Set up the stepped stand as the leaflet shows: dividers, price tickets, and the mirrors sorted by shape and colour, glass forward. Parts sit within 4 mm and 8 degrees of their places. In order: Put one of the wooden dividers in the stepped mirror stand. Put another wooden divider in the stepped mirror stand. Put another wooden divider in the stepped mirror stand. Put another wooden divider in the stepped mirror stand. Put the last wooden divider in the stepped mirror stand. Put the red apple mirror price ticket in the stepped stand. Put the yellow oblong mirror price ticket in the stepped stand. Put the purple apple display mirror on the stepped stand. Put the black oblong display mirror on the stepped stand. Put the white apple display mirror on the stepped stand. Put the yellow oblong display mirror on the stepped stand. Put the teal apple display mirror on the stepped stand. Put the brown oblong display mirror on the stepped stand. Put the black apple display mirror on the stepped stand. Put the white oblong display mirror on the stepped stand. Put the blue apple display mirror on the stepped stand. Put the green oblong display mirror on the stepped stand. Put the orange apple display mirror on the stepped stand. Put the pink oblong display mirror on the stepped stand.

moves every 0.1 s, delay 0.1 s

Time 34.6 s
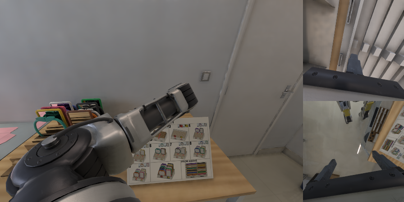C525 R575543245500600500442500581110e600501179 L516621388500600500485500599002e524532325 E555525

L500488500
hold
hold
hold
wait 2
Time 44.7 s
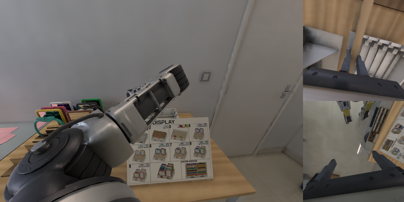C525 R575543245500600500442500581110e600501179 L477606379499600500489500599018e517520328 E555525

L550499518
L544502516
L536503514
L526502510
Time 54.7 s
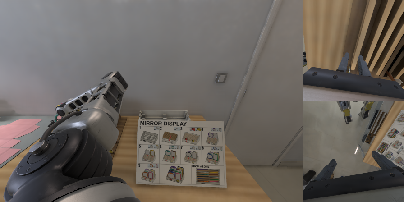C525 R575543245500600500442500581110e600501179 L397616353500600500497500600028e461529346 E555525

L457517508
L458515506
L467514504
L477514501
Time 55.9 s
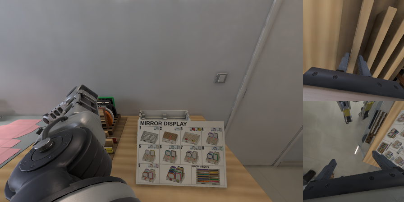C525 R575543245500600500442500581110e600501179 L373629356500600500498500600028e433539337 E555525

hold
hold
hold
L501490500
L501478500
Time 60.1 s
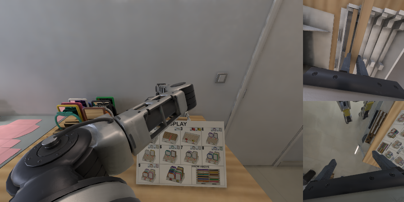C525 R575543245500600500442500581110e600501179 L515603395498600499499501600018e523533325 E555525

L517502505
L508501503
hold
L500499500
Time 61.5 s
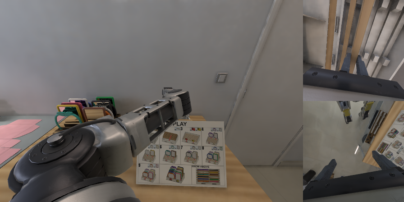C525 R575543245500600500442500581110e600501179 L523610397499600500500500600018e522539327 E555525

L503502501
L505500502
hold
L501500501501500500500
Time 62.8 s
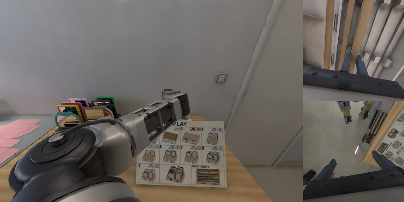C525 R575543245500600500442500581110e600501179 L524613398500600500500500600018e521541328 E555525

L500513500
L500515500
L500516500
L500514500
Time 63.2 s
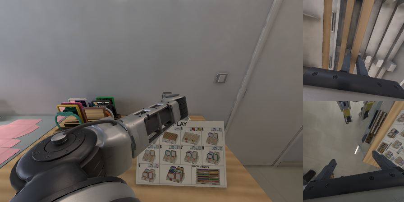C525 R575543245500600500442500581110e600501179 L524619398500600500500500600018e520544328 E555525

L500512500
L500509500
L500507500
L500503500
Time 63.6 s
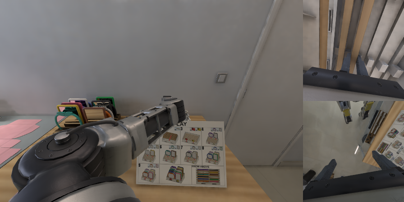C525 R575543245500600500442500581110e600501179 L524625398500600500500500600018e519548329 E555525

hold
hold
L500500500500500500510
hold
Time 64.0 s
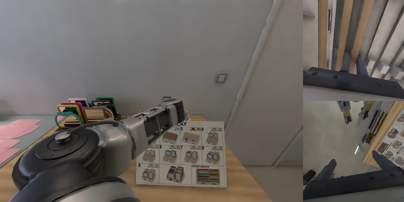C525 R575543245500600500442500581110e600501179 L524625398500600500500500600022e518548329 E555525

hold
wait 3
L499489499
L497478499
L489476496501500500500
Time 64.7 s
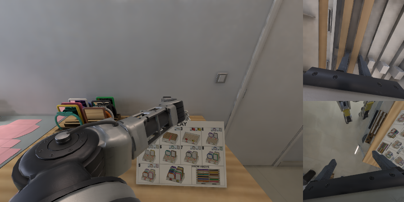C525 R575543245500600500442500581110e600501179 L524624398500600500500500600028e519547329 E555525

L477481492502500500500
Re500500500 L463488488503500500500e513478488
L453494484504500500500
L448498482505500501500
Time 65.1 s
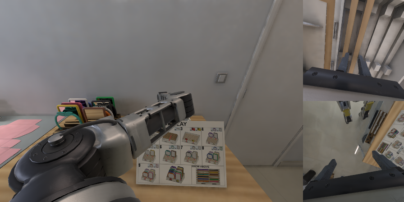C525 R575543245500600500442500581110e600501179 L514616395500600503500497600028e524539325 E555525

L446500482505500501500
L446501482504500500500
L446501482504499500500
L446501482505499501500
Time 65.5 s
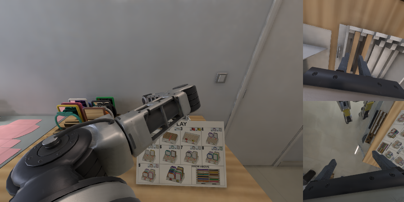C525 R575543245500600500442500581110e600501179 L492615387500599511500489599028e525533323 E555525

L447501482505500501500
L447501482504500500500
L446501482504500500500
L446501483505500500500
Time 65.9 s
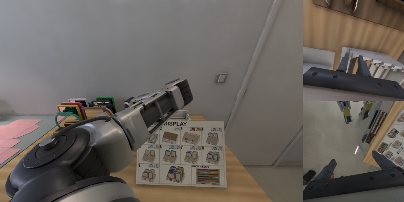C525 R575543245500600500442500581110e600501179 L469616379500598518499482598028e519530328 E555525

L447501483505500501500
L447500482505500501500
L447500482505500500500
L447501482505499500500
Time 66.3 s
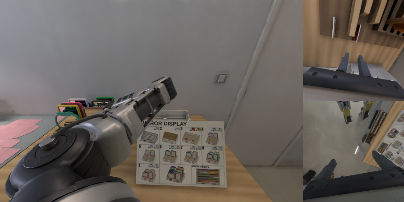C525 R575543245500600500442500581110e600501179 L446616371500597525499475597028e508531337 E555525

L448501483505499500500e458505518
L454501485504500500500e458505515
L462500487503500500500
L472500491502500501500
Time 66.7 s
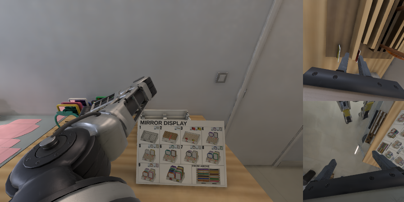C525 R575543245500600500442500581110e600501179 L425616363500595532498468595028e490533344 E555525

L482501494502500501500
L491500497501500500500
hold
hold
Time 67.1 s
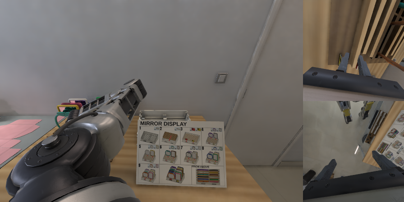C525 R575544245500600500442500581110e600501179 L416617360499594534498466594028e482535346 E555525

hold
hold
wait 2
L492502504
L482505508
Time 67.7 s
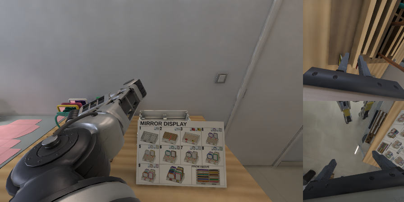C525 R575544245500600500442500581110e600501179 L416617360499594534498466594028e482535346 E555525

L471509512
L464511515
L460511515
L460511512
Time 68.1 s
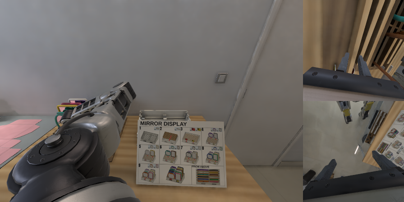C525 R575544245500600500442500581110e600501179 L402621366500594534498466594028e470538347 E555525

L466510507
L473510503
L484510501
L493510500
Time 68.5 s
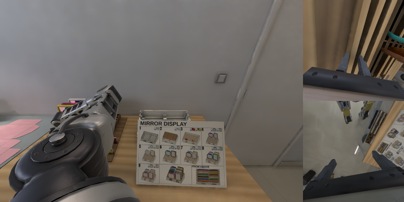C525 R575544245500600500442500581110e600501179 L389625368500594534498466594028e455542345 E555525

L499507500
L500502499
L500500496
L500500494499500500500
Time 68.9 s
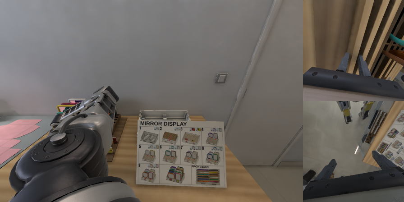C525 R575544245500600500442500581110e600501179 L388627368499594534498466594028e452542345 E555525

L500502496494500500500
L500504499489500500500
L500505501487500500500
L500504501487500500500
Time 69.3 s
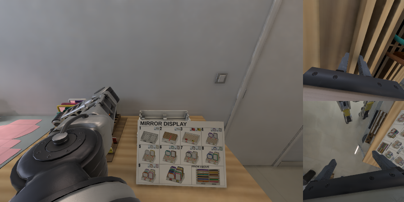C525 R575544245500600500442500581110e600501179 L388628367500597524498476597028e452543345 E555525

L500503501491500500500
hold
L500500500
L500499499500500500472
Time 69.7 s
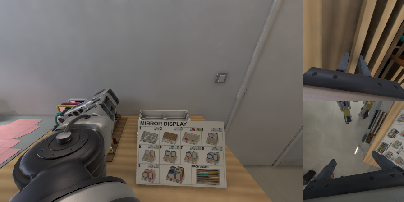C525 R575544245500600500442500581110e600501179 L388630367500599514498486599028e452545345 E555525

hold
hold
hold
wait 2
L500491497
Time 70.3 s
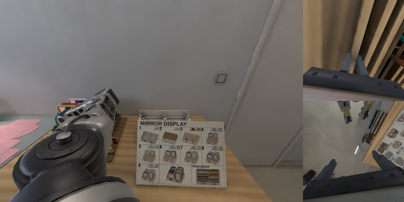C525 R575544245500600500442500581110e600501179 L388629367500599514498486599018e452545345 E555525

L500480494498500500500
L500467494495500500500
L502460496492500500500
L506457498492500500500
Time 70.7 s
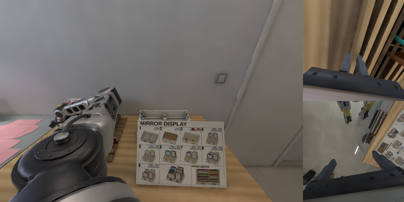C525 R575544245500600500442500581110e600501179 L388619365500600509498491600011e455543345 E555525

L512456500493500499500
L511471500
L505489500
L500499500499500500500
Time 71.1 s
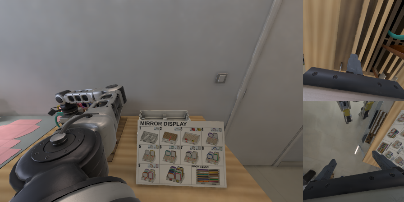C525 R575544245500600500442500581110e600501179 L392605365500600501498499600000e461541347 E555525

hold
hold
L500500500500500500528
hold
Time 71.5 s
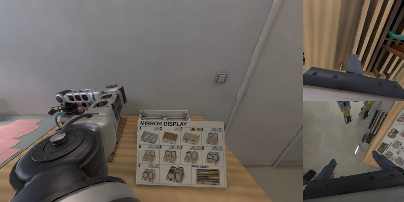C525 R575544245500600500442500581110e600501179 L392604365500600500498500600000e461541347 E555525

hold
hold
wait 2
L503511501
L507523503
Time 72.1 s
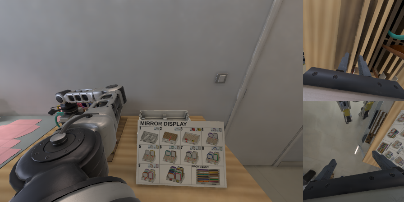C525 R575544245500600500442500581110e600501179 L392605365500600500498500600028e461541347 E555525

L510534505
L510539506
L502532505
L492522503
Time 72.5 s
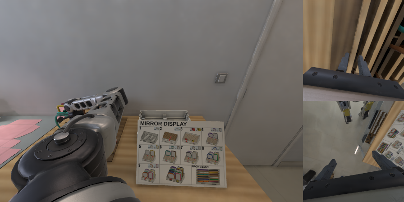C525 R575544245500600500442500581110e600501179 L396620367500600500498500600028e462544347 E555525

L483516500
L480514499
L485514500
L494513500
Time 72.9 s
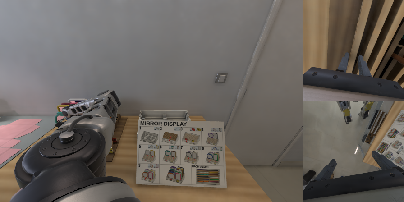C525 R575544245500600500442500581110e600501179 L389627367500600500498500600028e454546345 E555525

L499508501
hold
hold
L500500499500500500472
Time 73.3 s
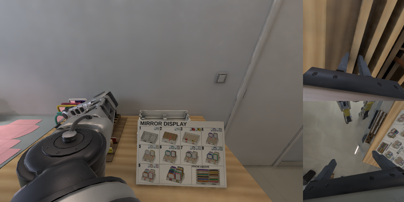C525 R575544245500600500442500581110e600501179 L388630367500600500498500600028e451548344 E555525

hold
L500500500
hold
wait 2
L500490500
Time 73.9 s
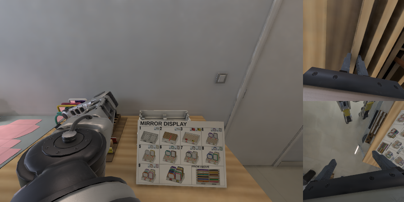C525 R575544245500600500442500581110e600501179 L388630367500600500498500600018e451547344 E555525

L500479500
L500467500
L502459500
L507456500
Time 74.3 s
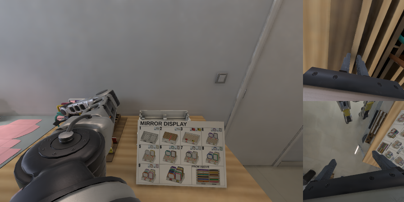C525 R575544245500600500442500581110e600501179 L388621367500600500498500600019e453545345 E555525

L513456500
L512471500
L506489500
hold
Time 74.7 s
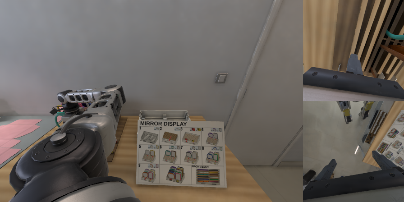C525 R575544245500600500442500581110e600501179 L392605367500600500498500600000e460541347 E555525

L500500500500500500528
L500500500
hold
hold
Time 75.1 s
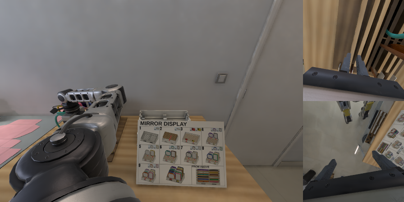C525 R575544245500600500442500581110e600501179 L392604367500600500498500600028e461540347 E555525

hold
hold
L503511500
L506523500
L508534501
